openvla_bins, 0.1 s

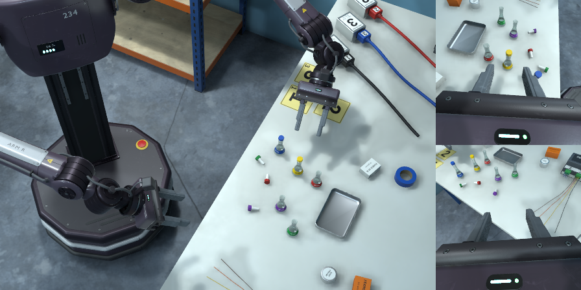R -87 154 1539, 79 20 57, 20 81 -56, 60. L 244 -43 1743, -25 97 4, -95 -26 18, 49. Camera 1527, -1 -56 -83

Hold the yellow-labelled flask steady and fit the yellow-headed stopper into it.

128 128 128 128 128 128 138 129 121 126 128 128 128 138
